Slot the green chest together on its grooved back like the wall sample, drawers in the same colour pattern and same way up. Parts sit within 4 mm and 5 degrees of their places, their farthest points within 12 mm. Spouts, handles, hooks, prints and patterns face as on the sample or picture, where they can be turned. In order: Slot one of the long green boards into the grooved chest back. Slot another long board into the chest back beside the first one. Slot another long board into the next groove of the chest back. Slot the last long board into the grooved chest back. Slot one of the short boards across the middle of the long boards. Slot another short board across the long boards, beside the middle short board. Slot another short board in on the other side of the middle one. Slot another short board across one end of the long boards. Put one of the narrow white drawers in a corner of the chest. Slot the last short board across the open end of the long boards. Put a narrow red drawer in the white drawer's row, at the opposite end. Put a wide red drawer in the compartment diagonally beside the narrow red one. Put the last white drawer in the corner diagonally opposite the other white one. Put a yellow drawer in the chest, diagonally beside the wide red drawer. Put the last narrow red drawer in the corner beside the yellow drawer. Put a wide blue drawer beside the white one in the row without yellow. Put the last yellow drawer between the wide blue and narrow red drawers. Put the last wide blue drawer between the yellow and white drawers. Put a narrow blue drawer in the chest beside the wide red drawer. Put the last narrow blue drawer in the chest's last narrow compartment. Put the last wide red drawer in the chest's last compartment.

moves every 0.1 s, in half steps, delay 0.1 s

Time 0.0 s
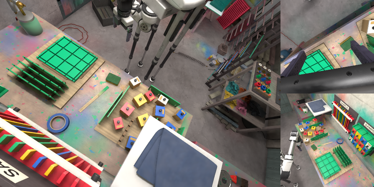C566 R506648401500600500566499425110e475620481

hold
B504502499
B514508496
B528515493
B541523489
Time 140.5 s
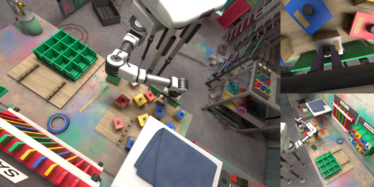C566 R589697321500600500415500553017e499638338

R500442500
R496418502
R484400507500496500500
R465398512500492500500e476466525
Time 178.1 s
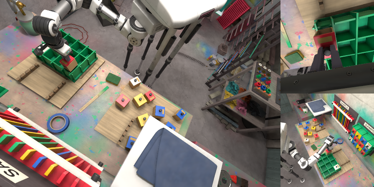C566 R434670359504600507413500550017e449633441

R498510499
R498510499
R498512499
hold
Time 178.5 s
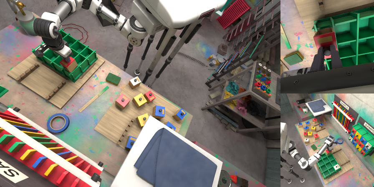C566 R434672358504600507413500550017e449634440

R499504497
hold
hold
R499504497
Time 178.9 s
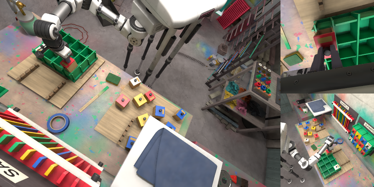C566 R434673358504600508413500550017e449634440

R499508497
R499514497
R498514499
hold
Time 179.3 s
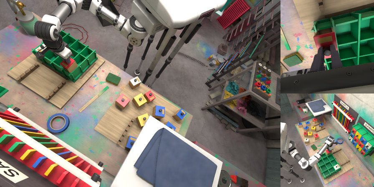C566 R434674358504600508413500550017e449635440

hold
hold
R500510500
R502520501496500502500
R502528501495500504500
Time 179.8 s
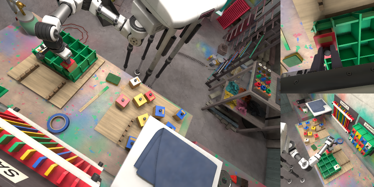C566 R434675358505600508413500550017e448636440

R501530503492500505500
R501534503492498505500
R501536503494498503500
R502534501494500503500
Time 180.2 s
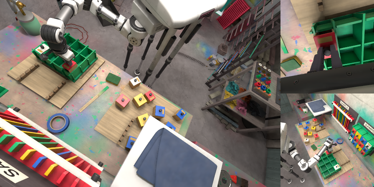C566 R434681359502600504413500550017e449639444

R502532501
R500530500496500502500
R500526500
R498520499
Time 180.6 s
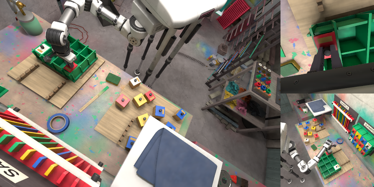C566 R434688359500600501414500550017e449642447

R498514499
hold
hold
R499504497500500500514
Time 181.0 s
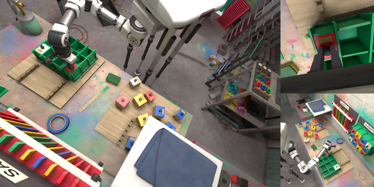C566 R434690359500600500413500550017e448644448

R501502498
hold
hold
hold
hold
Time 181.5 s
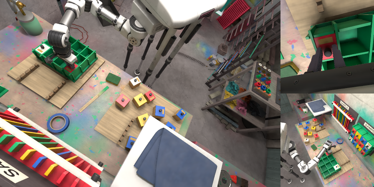C566 R434690359500600500414500550031e448644448

R499498502
hold
hold
R500500500
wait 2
R500488500
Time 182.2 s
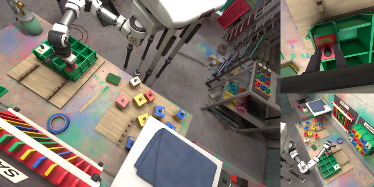C566 R434690359500600500413500550031e448644448

R501476498500498500500
R509468493500496500500
R520470489500494500506
R546480474500486500500
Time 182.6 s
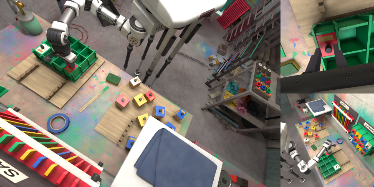C566 R435686358500600500413500549031e449642447

R570490460500478500500e490498466
R590498449500470500500
R601500443501468498500
R605498439501466498500
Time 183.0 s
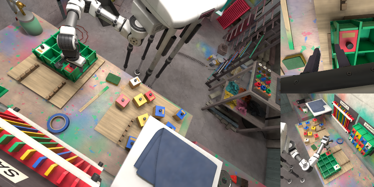C566 R450684350499600500406499534037e447640441

R605498439498466499500
R605500439498466499500
R604502441498466499500
R605500439501466498500
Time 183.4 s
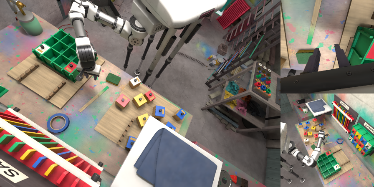C566 R471683339500600500401500511037e445638427

R604500441501466498500
R605500439498466499500
R605500439498466499500
R605500439498466499500
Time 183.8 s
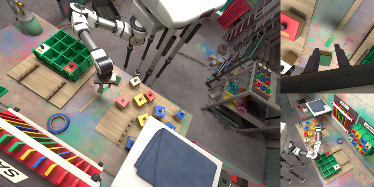C566 R492684327500600500401500488037e446636408

R603502442500466500500
R594508446500470500500
R580512454499474497500e530510418
R556518468499482497500e519516444
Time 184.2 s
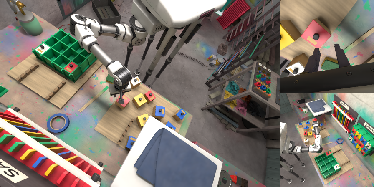C566 R512684316500600501406500466037e452634387

R532518482498490499500
R513512494
hold
R500502500
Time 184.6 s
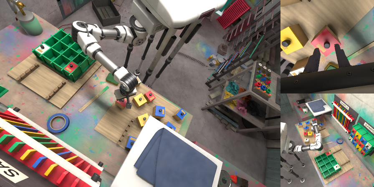C566 R518687313500600500408500460037e455636379

hold
hold
hold
R499506502
R499518502
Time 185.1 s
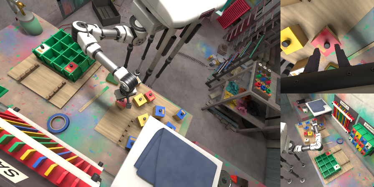C566 R518687313501600500408500460037e455636379

R501534503
R502544501
R500538500
R500524500500500500464
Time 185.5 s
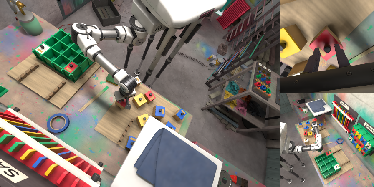C566 R518694313501600500408501460037e455639378

R500512500
R500508500
hold
hold
